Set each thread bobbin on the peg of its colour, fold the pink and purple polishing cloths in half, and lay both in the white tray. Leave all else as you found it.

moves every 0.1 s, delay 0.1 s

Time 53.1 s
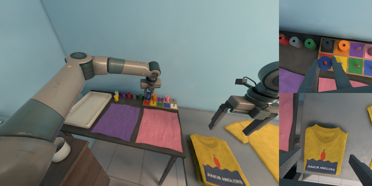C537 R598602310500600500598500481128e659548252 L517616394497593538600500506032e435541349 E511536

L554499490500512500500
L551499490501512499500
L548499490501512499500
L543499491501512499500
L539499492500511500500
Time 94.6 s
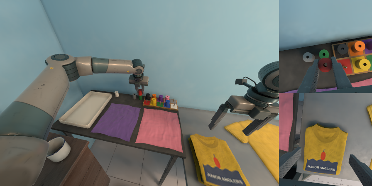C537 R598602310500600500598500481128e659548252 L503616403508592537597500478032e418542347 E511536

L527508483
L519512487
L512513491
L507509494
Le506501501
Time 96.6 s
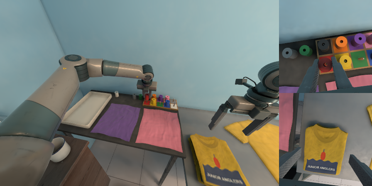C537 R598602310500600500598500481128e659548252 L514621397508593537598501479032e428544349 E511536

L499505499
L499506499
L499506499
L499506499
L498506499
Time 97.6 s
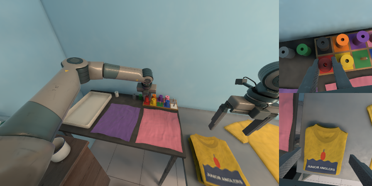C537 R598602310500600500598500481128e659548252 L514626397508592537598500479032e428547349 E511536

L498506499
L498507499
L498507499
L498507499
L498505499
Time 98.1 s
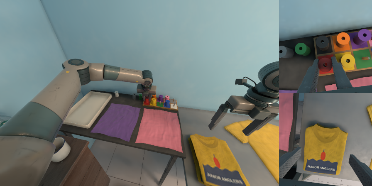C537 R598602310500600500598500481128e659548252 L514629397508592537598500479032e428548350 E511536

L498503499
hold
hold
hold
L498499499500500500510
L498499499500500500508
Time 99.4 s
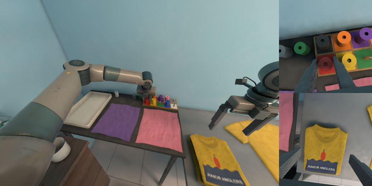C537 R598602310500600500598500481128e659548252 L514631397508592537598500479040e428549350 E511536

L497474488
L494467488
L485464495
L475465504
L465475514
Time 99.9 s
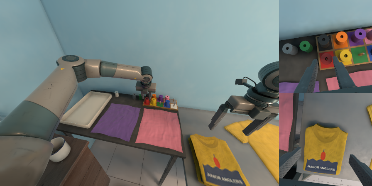C537 R598602310500600500598500481128e659548252 L512621394508592538598500479040e425544349 E511536

L458486522
L455495527
L454500530e472504494
L458505529499499500500
L463509526
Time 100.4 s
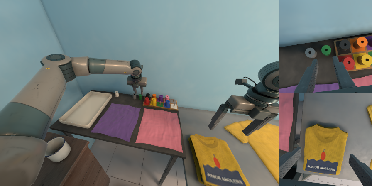C537 R598602310500600500598500481128e659549252 L496616403508593537598500478040e414542346 E511536

L472513521
L480515515
L488512508
L494506504
hold
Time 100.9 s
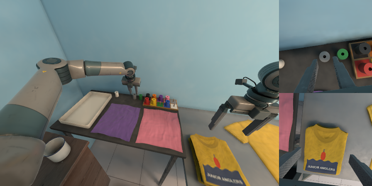C537 R598602310500600500598500481128e659549252 L487621410508593536598500479040e408546345 E511536

hold
hold
L499503500
L500506502
L500511504
L501515505
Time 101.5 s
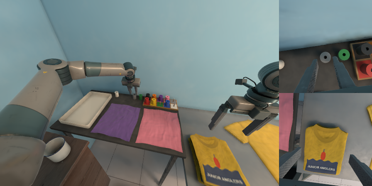C537 R598602310500600500598500481128e659549252 L487623411508593536598500479040e408547345 E511536

L501518506
L501520507
L501520507
L501520507
L500516507
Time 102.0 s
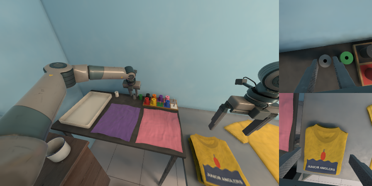C537 R598602310500600500598500481128e659549252 L488630414508593536598500479040e410551346 E511536

L500513505
L499508503
hold
hold
hold
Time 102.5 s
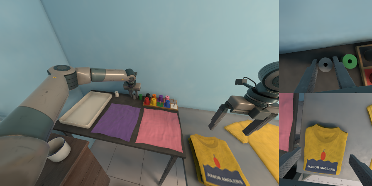C537 R598602310500600500598500481128e659549252 L488635416508593536598500479040e412554347 E511536

L499499499500500500496
hold
L500499499500500500496
hold
L500499499500500500496
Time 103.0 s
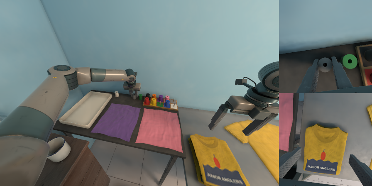C537 R598602310500600500598500481128e659549252 L488635416507593536598500479033e412554347 E511536

hold
L499499499500500500496
hold
L499499499501500500505
hold
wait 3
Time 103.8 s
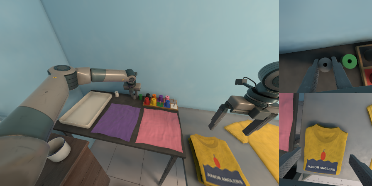C537 R598602310500600500598500481128e659549252 L488635416507593537598501479032e412554347 E511536

L499494499
L499489499
L499483499
L499478499
L499473499
L500469499
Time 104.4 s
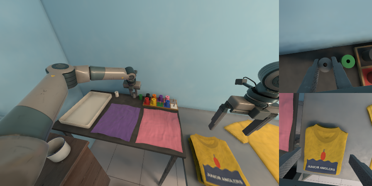C537 R598602310500600500598500481128e659549252 L488630416507593537598501479032e411552347 E511536

L505464498
L512462497500501500500
L523470494
L532480493e528489505
L539490491e534492506
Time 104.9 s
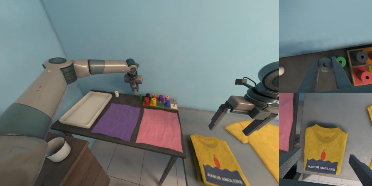C537 R598602310500600500598500481128e659549252 L492618415508593537598500479032e413546346 E511536

L543495491
L546497490500501499500
L549498490
L552499489
L554499488
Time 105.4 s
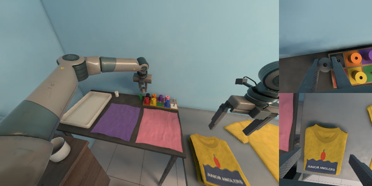C537 R598602310500600500598500481128e659548252 L510616411508593536598500478032e426543348 E511536

L555499488501501500500
L556499488
L556499488
L556499488
L555499488
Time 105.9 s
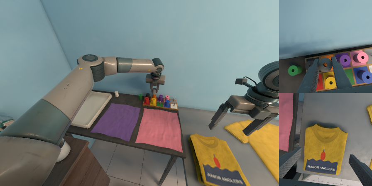C537 R598602310500600500598500481128e659548252 L531616407508593537597501477032e445544349 E511536

L555499488500501499500
L553499488
L551498489
L547498490501501500500
L543498491
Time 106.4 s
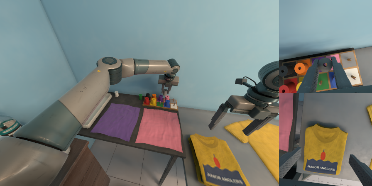C537 R597602310500600500598500481128e658548252 L553616403509593536597500477032e466545347 E511536

L537499491501501500500
L531500492
L524504494
L519509495
L514512496
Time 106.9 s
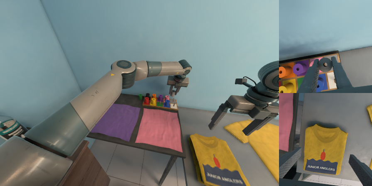C537 R597602310500600500598500481128e658548253 L566616400509593537597500476032e481548342 E511536

L510512497
L505508498
hold
hold
hold
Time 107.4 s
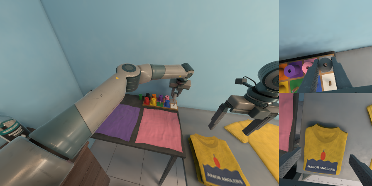C537 R597602310500600500598500481128e658548253 L570620400509592537597500476032e485551340 E511536

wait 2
L499500498
L498501498
L498502498
L498503499
L499504499
L499505499
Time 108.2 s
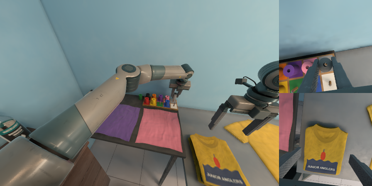C537 R597602310500600500598500481128e658548253 L570622400509592537597500476032e485551340 E511536

L499506499
L498506499
L498506499
L498506499
L498506498
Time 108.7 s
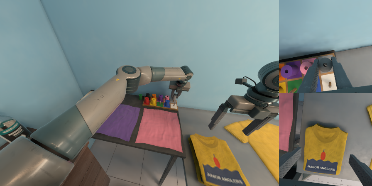C537 R597602310500600500598500481128e658548253 L570624400509592537597500476032e485553341 E511536

L499506498
L499506498
L499506499
L498506499
L498506499
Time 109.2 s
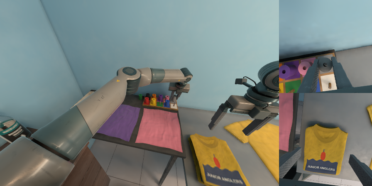C537 R597602310500600500598500481128e658548253 L570627399509592537597500476032e485554341 E511536

L498505499
L499505498
L499505498
L499505498
hold
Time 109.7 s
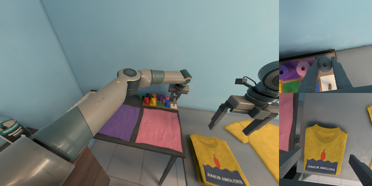C537 R597602310500600500598500481128e658548253 L570630400509592537597500476032e486556341 E511536

hold
hold
hold
L498499499500500500510
L498499499500500500508
hold
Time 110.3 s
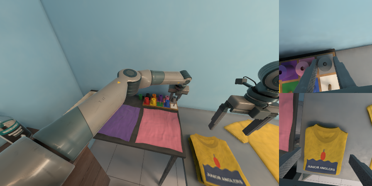C537 R597602310500600500598500481128e658548253 L570631399509592537597500476042e486556341 E511536

hold
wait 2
L499494496
L498489493
L498482490
L497476489
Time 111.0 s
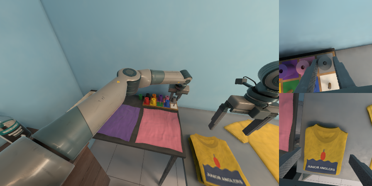C537 R597602310500600500598500481128e658548253 L570629399509592537597501476040e485556341 E511536

L494471490
L489468492
L478470494
L467475497
L458483498
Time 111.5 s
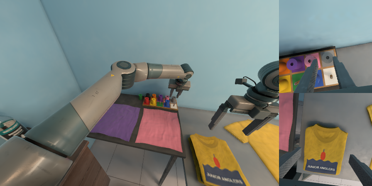C537 R597602310500600500598500481128e658548253 L566619396509592537597501476040e480548342 E511536

L453491501499499500500
L450496502e454491511
L448498504
L446499506
L444500507499499500500
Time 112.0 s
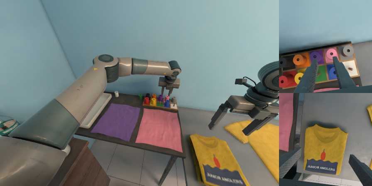C537 R597602310500600500598500481128e658548253 L548616397509592537597500476040e462543347 E511536

L443500509
L443499510
L443499511500499500500
L444499511
L445499511
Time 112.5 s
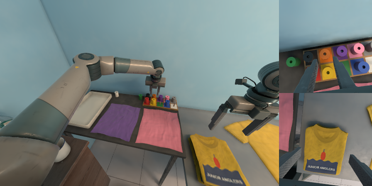C537 R598602310500600500598500481128e659548252 L526616401509593537597500477040e442542349 E511536

L447500511500499500500
L452500510
L458501509499499500500
L465504508
L471509507
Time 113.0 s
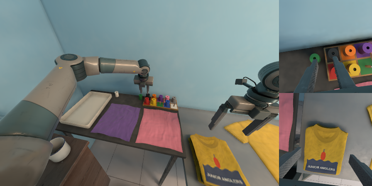C537 R598602310500600500598500481128e659549252 L508616405508593537598500478040e425543348 E511536

L478511505
L484511504e492504499
L490508502e497503500
hold
L497501499
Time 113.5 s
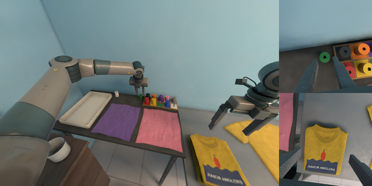C537 R598602310500600500598500481128e659549252 L501620407508593536598500479040e419544347 E511536

hold
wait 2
L499502501
L500505502
L500511504
L501515506
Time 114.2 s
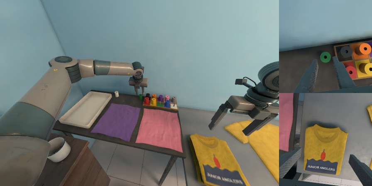C537 R598602310500600500598500481128e659549252 L500621408508593536598500479040e418545348 E511536

L501519507
L501519507
L500520507
L500519507
L500517506
